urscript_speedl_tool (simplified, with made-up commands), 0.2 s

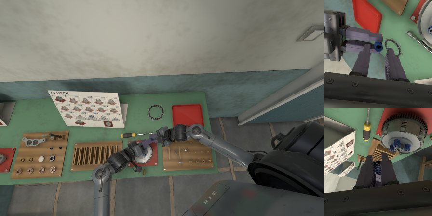R -53 865 145, -71 71 0, 39 39 -84, 16. L -84 840 123, 57 62 55, -73 69 -2, 31. Base. Head -39 69. Camera 1803, 0 93 36, 100 0 0

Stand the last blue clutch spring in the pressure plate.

right: speedl(in_tool([0.000, 0.000, 0.000, 0.00, 0.00, 0.00]), a=5)
right: rq_move(255)
left: speedl(in_tool([0.001, -0.003, 0.051, 0.00, 0.00, 0.00]), a=5)
left: rq_move(170)
set_base([0.000, 0.000, 0.00])
set_head([0.00, 0.00])
